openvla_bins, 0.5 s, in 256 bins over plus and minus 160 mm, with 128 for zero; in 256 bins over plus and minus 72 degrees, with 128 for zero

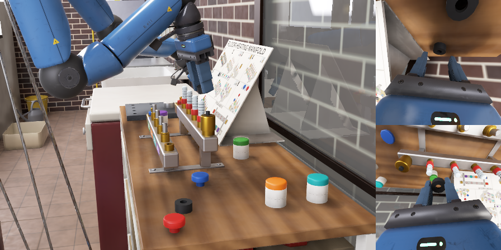R 36 -95 1058, 24 91 35, -46 -21 86, 32. L 94 -109 1671, 59 80 11, 16 -25 96, 52. Base. Camera 1261, -2 -97 -25

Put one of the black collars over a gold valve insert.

61 153 154 122 110 131 0 128 128 128 128 128 128 142 128 128 128
